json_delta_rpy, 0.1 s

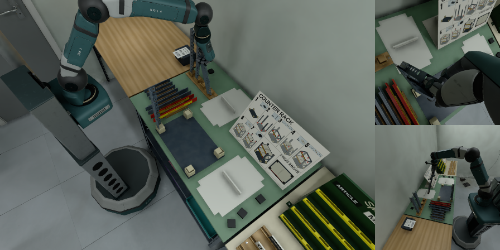R 515 -306 1247, -2 56 -83, 11 -82 -56, 0, tips 36 59 115, 20 42 117, 5 42 112. Base. Camera -94 -798 1908, 40 37 -84, 68 -73 0

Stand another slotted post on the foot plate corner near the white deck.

{"arm": {"position": {"x": -23.4, "y": -16.0, "z": 1.9}, "rotation": {"roll": -0.6, "pitch": -0.1, "yaw": 3.6}}}
